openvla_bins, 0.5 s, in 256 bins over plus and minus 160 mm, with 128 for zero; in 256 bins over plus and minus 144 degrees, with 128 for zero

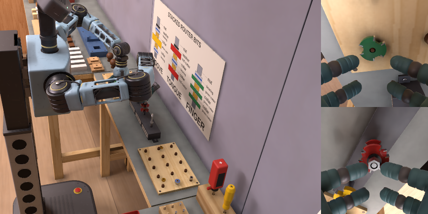R -88 -27 1691, -9 82 56, -60 41 -69, 13, tips 19 -15 109, 19 14 109, -19 14 109, -19 -14 109. L -208 -89 1879, -6 91 42, 98 -4 21, 33, tips 19 25 109, 19 -25 110, -19 -24 109, -19 24 109. Base. Camera 1044, 9 -82 -57

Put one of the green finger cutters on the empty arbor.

128 128 128 128 130 129 1 128 134 128 128 123 128 128 122 128 128 134 128 128 128 128 128 128 128 77 128 128 128 128 128 128 128 128 128 128 128 128 128 128 128
